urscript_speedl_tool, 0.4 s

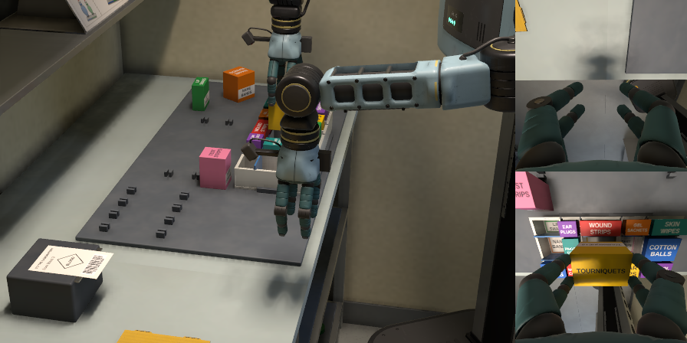R 59 645 1670, 0 100 0, 20 0 98, 80, tips 19 -47 131, 19 49 131, -19 48 131, -19 -48 131. L 67 675 1185, 0 100 0, 22 0 98, 49, tips 19 33 131, 19 -32 131, -19 -32 131, -19 32 131. Base. Camera 810, 0 45 89, 100 0 0

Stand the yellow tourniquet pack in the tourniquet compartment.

speedl(in_tool([0.003, 0.000, 0.061, 0.00, 0.00, -0.03]), a=5) # right
rq_move(107) # right
set_thumb([0.000, 0.000, 0.000]) # right
set_index([0.000, 0.000, 0.000]) # right
set_middle([0.000, 0.000, 0.000]) # right
set_ring([0.000, 0.000, 0.000]) # right
speedl(in_tool([0.000, 0.000, 0.000, 0.00, 0.00, 0.00]), a=5) # left
rq_move(144) # left
set_thumb([0.000, 0.000, 0.000]) # left
set_index([0.000, 0.000, 0.000]) # left
set_middle([0.000, 0.000, 0.000]) # left
set_ring([0.000, 0.000, 0.000]) # left
set_base([0.000, 0.000, 0.000])
